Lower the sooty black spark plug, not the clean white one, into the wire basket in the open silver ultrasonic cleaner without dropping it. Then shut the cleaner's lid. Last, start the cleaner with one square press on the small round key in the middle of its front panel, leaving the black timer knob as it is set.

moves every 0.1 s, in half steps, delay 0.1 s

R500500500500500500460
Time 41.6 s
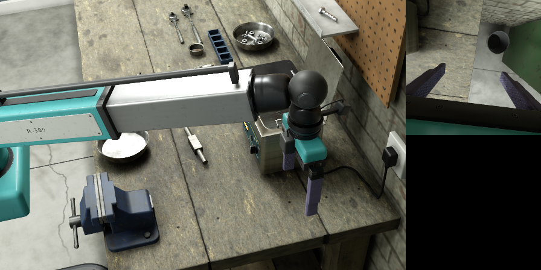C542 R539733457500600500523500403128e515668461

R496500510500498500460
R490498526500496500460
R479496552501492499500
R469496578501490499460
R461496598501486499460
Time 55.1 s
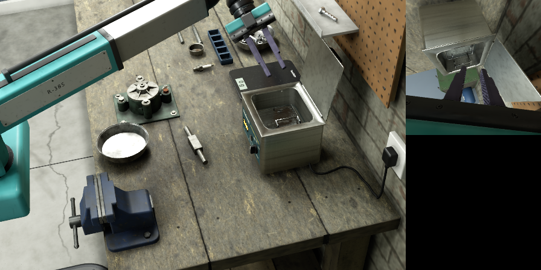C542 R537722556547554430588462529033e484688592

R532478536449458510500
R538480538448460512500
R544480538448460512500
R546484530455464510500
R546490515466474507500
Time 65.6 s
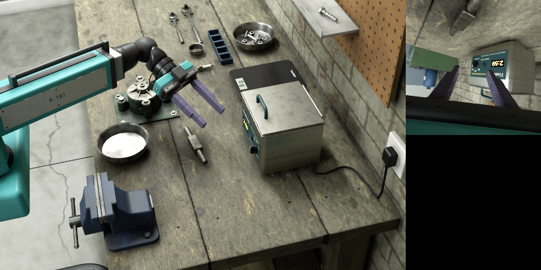C542 R492750540567544440567500574064e428716565

hold
hold
hold
hold
hold
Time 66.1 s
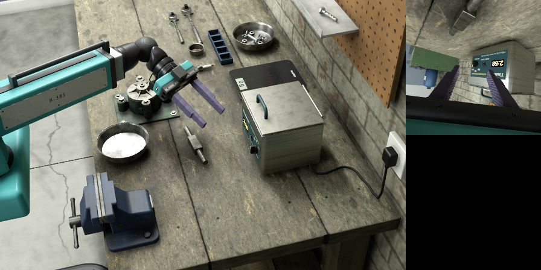C542 R492750540567544440567500574064e428716565

hold
hold
hold
hold
hold
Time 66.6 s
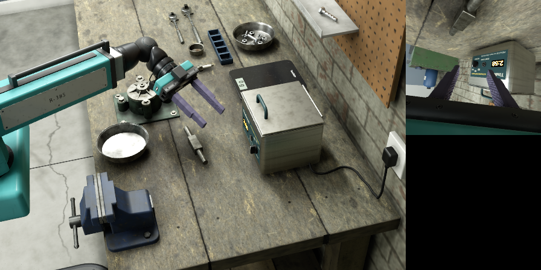C542 R492750540567544440567500574064e428716565

hold
hold
hold
hold
hold
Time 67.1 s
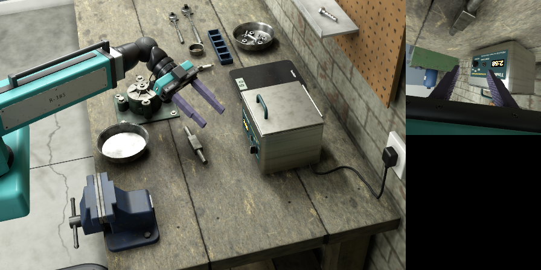C542 R492750540567544440567500574064e428716565

done
